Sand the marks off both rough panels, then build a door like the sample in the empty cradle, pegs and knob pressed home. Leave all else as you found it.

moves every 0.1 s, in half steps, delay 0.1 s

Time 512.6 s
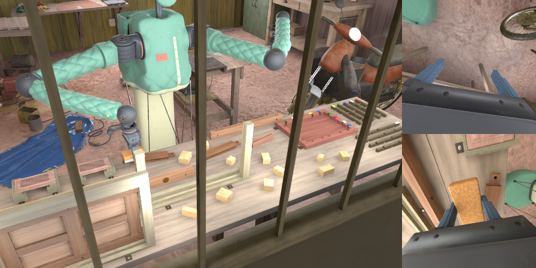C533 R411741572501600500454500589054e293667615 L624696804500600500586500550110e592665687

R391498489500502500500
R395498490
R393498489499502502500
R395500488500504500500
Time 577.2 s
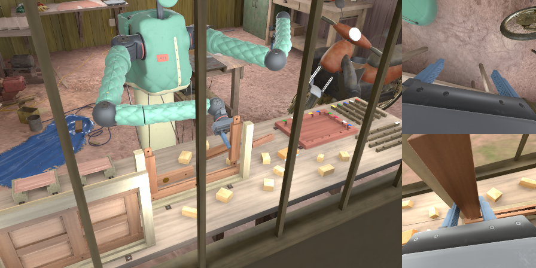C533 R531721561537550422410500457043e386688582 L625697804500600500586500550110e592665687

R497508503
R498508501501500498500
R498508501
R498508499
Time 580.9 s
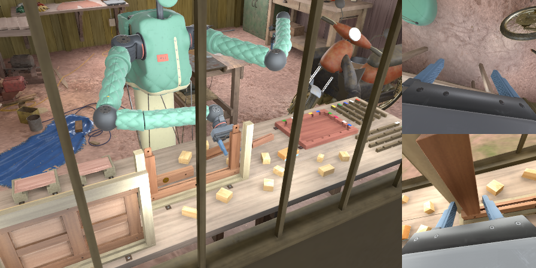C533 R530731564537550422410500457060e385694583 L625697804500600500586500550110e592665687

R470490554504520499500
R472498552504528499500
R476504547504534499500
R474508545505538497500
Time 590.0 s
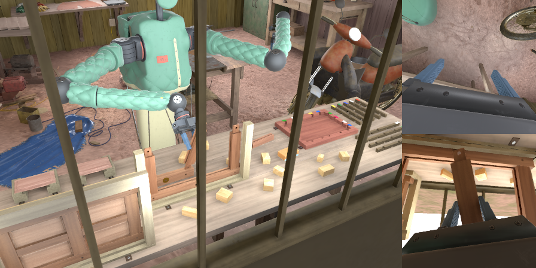C533 R486715549537565434577518561043e341661586 L625697804500600500586500550110e592666688

R489484480492522471500
R492492483493520475500
R494496484492518477500
R499504481494512484500
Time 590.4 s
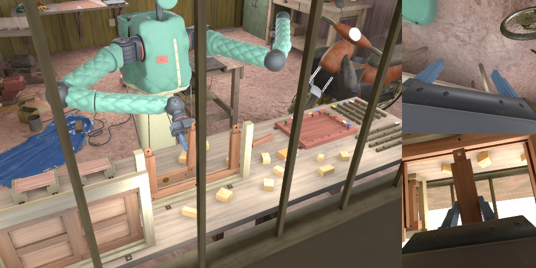C533 R485713544538554425588505547043e338667587 L625697804500600500586500550110e592666688

R504512480497506491500
R507512483
R505510489
R502502494
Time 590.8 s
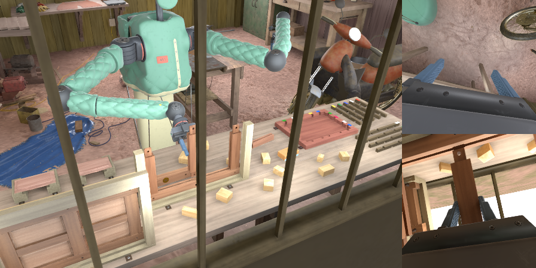C533 R486716540538550422590500543043e339672587 L625697804500600500586500550110e592666688

hold
hold
R497496503
hold
hold
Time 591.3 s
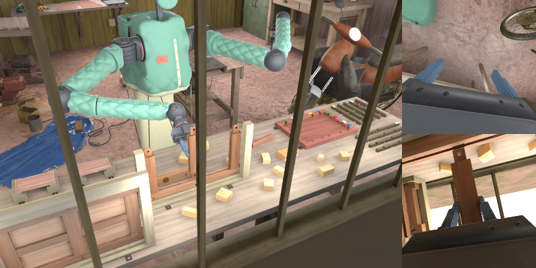C533 R486716540538550422590500544043e340672587 L625697804500600500586500550110e592666688

R499496502
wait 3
R499498502
R500504500e514500496
R500506500
R498506501
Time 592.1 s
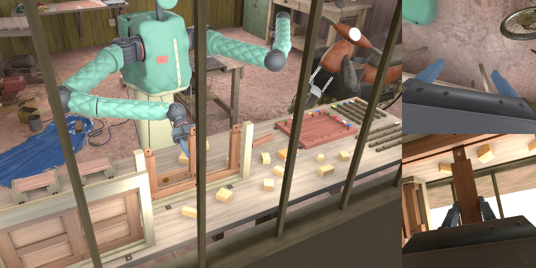C533 R486717540538550422590500543043e340672587 L625697804500600500586500550110e592666688

R498508501
R498508501
R498508501
R498510501
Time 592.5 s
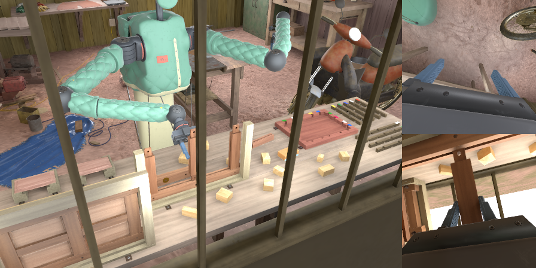C533 R486719539538550422590500544043e340673587 L625697804500600500586500550110e592666688

R498514501
R498520501
R498524499
R498524499
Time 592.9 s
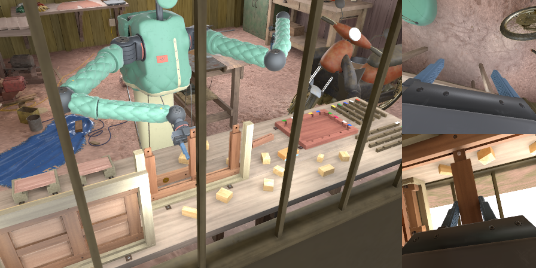C533 R486720540538549421590500544043e341674587 L625697804500600500586500550110e592666687

R498522499
R498522501
R498520501
R498522501
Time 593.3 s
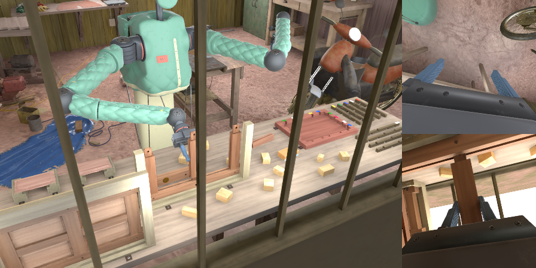C533 R487723540538549421590500544043e341675587 L625697804500600500586500550110e592666687

R498522499
R498522499
R498522501e511506497
R498524501e511506497
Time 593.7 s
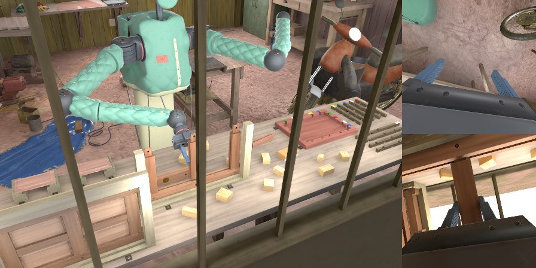C533 R487725540538549421590500544043e341676587 L625697804500600500586500550110e592666687

R498524501e511508497
R498524501
R498522501
R498524501
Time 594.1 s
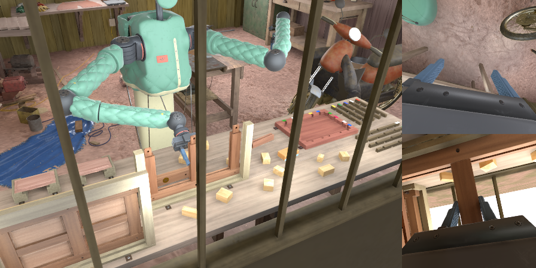C533 R487728540538549421590500544043e341677587 L625697804500600500586500550110e592666687

R498528499
R498498499502500501500
hold
hold
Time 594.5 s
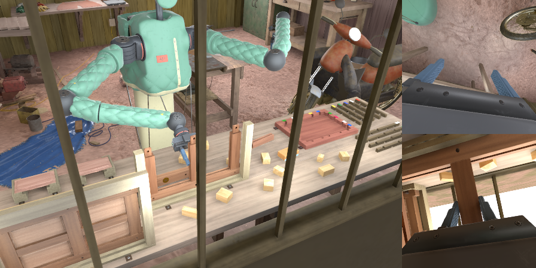C533 R486728540538548421590500543044e341678587 L625697804500600500586500551110e592666687

R497498503
hold
hold
R498498501502502501516
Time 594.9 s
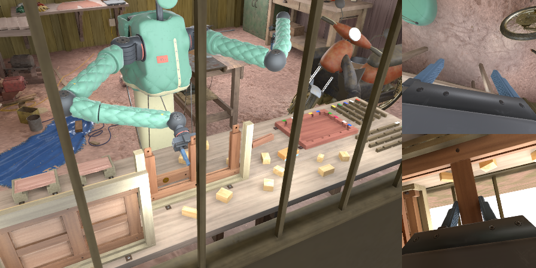C533 R487728540538549421590500544043e341677587 L625697804500600500586500550110e592666688

hold
R497498503502500501500
hold
hold
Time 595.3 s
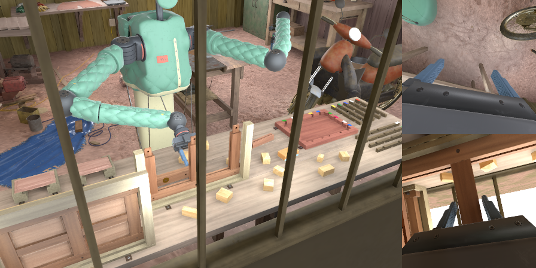C533 R487728540537550422590500543059e341677587 L625697804500600500586500550110e592666688

hold
hold
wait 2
R492494512
R485488523
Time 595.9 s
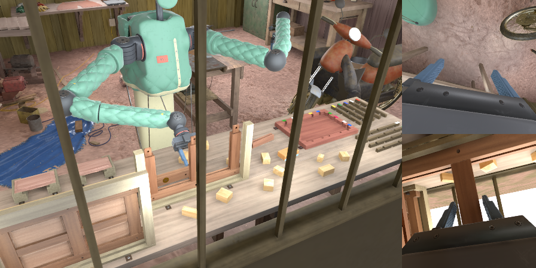C533 R486728540537550422590500543059e341677587 L625697804500600500586500550110e592666688

R468484532501496502500e481490507
R450484535502492507478e456482514
R427490522505486512500e436478525
R412500503506482516500e419476535
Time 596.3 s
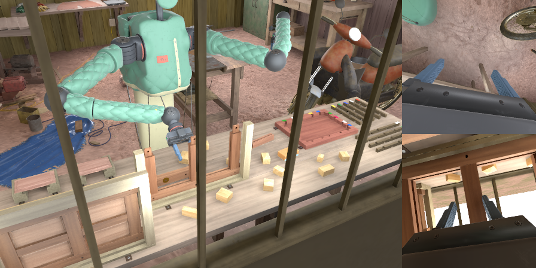C533 R478725546539552424588503547049e334674589 L625697804500600500586500550110e592666688

R401504488507478519500e415472542
R395508480508476521500e411468547
R399508476508476521500e422470546
R397508474508474523500
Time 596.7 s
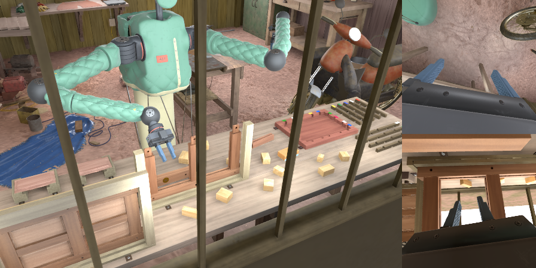C533 R457726543542562434578512561037e314668599 L624696804500600500586500551110e592666688

R398508470510474524500
R399506466510474524500
R402506465508474523500
R401508462508474523500
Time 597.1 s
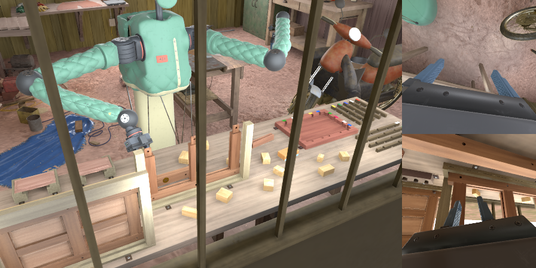C533 R435729536542573446562520576037e298663610 L624696804500600500586500551110e592666688

R399508460508476523500e472488525 Le492504491
R401506460508476523500e480490519
R406504460508474523500e488494511 Le492504491
R404506457508474523500e496496507
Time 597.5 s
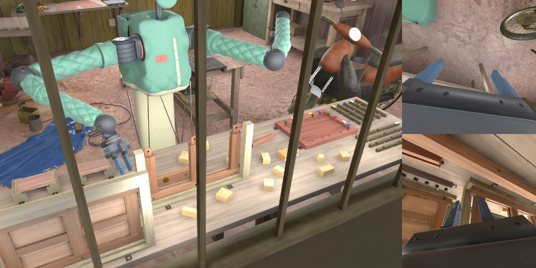C533 R414731527538583458543524587037e289661618 L624696804500600500586500550110e592666687

R405506455508474523500
R403506453508474523500
R405504453508474523500
R403504453508474523500
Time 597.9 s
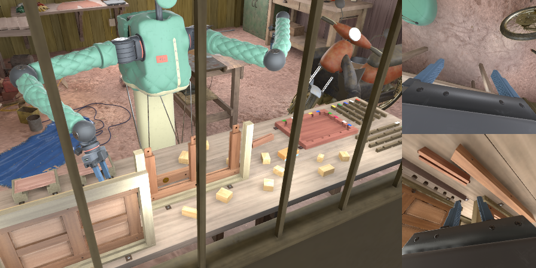C533 R393733517531591471521523595037e287661621 L624696804500600500586500550110e592666687

R405504453508476523500
R404504451507476525500e526492474 Le492504491
R406504451507474525500e529490473
R406502451506474523500e532494470
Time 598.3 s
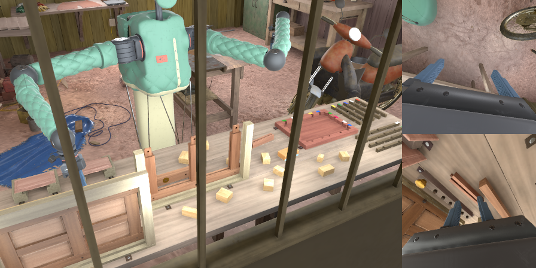C533 R372735506519596481499519598037e288660619 L624696804500600500586500550110e592666687

R401504452508474523500
R400502452507476525500
R405502455505476524500
R403502455506474523500
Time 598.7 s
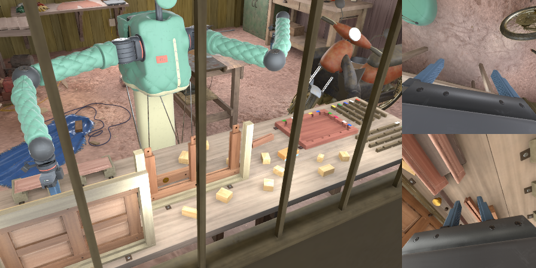C533 R351737495506599490478511597037e293659615 L624696804500600500586500550110e592666687

R404502457508476523500e550496458
R413500462506478523500e550492458
R435496473503484518500e539502468
R457498483501490511500e530508477
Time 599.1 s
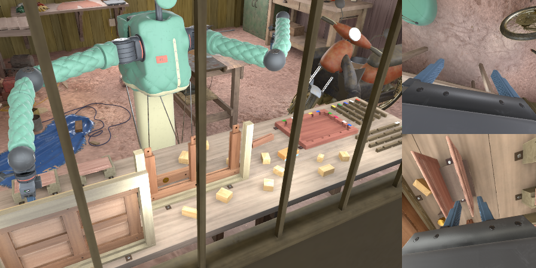C533 R331738485492600495460501592037e299658609 L624697804500600500586500550110e592666688

R481498494e525500478
R496494501499498502500e519502485
hold
hold
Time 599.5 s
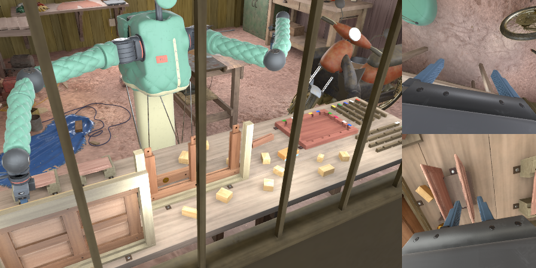C533 R327738484489599495457499590037e301659608 L624696804500600500586500550110e592666688

hold
R501496502
R503496503
R503494503
R503494503
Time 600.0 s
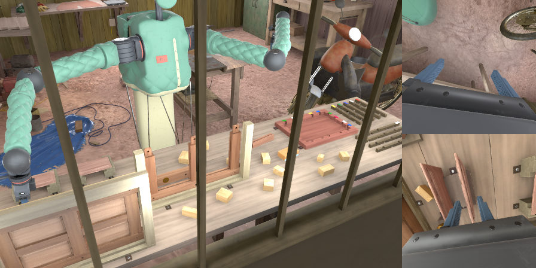C533 R327738484489599495457499590037e301659608 L624696804500600500586500550110e592666688

hold
hold
hold
R499504502
R500514500
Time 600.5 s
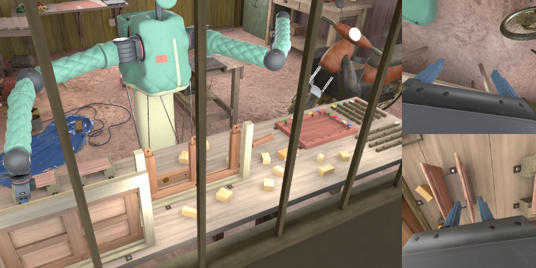C533 R327738484489599495457499590037e301659607 L624696804500600500586500550110e592666688

R498526499
R496536499
R494540500
R496536501
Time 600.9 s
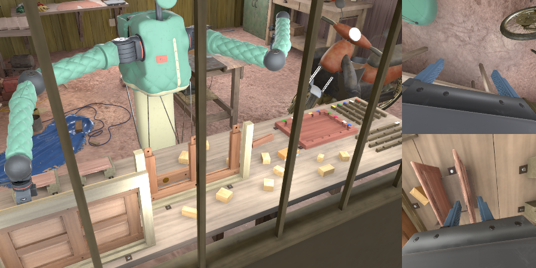C533 R327745483489599496457499590037e303661606 L624696804500600500586500550110e592666688

R497526503
R499514504
hold
R501496502
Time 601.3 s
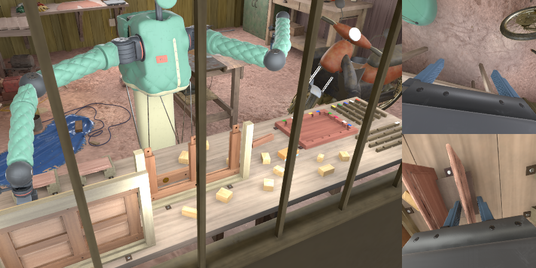C533 R326751483489599496457499590037e304663605 L624696804500600500586500550110e592666688

R499496502500500500462
hold
hold
hold
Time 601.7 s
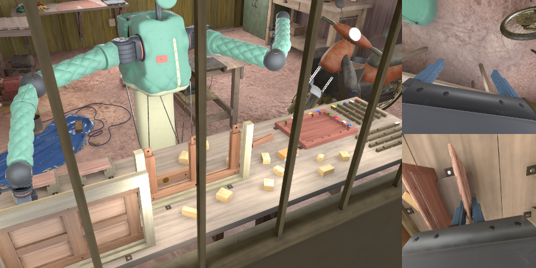C533 R326752482489599495457499590014e304664605 L624696804500600500586500550110e592666688

hold
hold
R503484505499500502500
R503472505
R507452506e509486490
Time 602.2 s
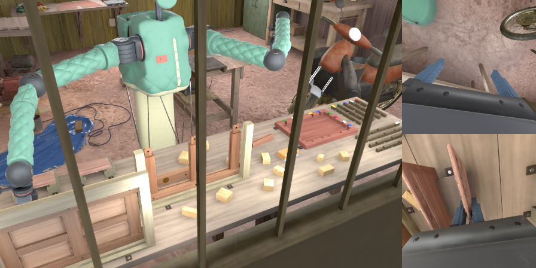C533 R326750483489599495457499590013e304663605 L624696804500600500586500550110e592666688

R514440510e507482496
R530434519e502484499
R546440526e502486499
R565450534e505484497
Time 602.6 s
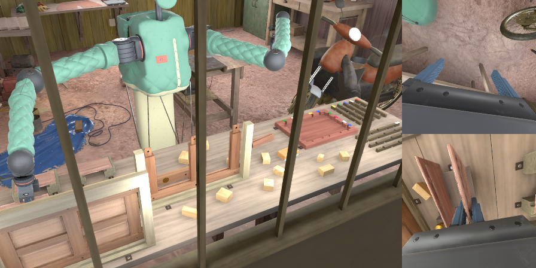C533 R331739485488599495457500590013e301659608 L624696804500600500586500550110e592666688

R581456543
R588458547
R590458549
R592456548501500498500
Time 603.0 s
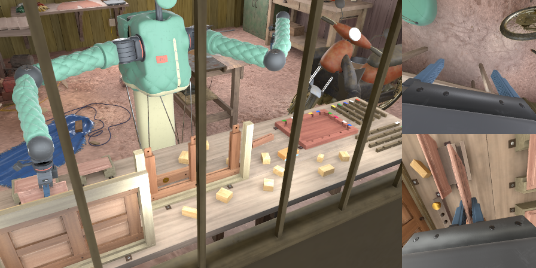C533 R348730494488599495457500590013e299656610 L624696804500600500586500550110e592666688

R590456547e519488485
R592458548e524480482
R592458548
R591458545
